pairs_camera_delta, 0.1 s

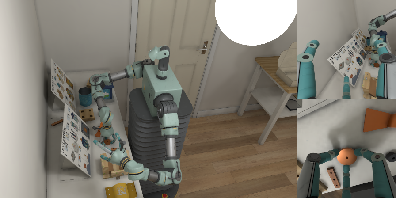R -289 298 1889, -8 76 65, 63 -46 62, 45, tips 0 -30 146, 27 15 146, -27 15 146. L -227 241 1420, -70 -46 54, 70 -58 42, 142, tips 0 82 147, 71 -41 147, -71 -41 147. Base. Camera 1491, 9 -76 -65

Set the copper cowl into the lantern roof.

R: position x=+1 y=-4 z=-4 rotation rx=+0.0 ry=+0.1 rz=+0.0 grip=-16 thumb thumb_x=+0 thumb_y=+10 thumb_z=-3 index index_x=-15 index_y=-8 index_z=-5 middle middle_x=+14 middle_y=-8 middle_z=-5 | L: position x=+0 y=+0 z=+0 | base forward=+0 left=+0 turn_left=+0.0
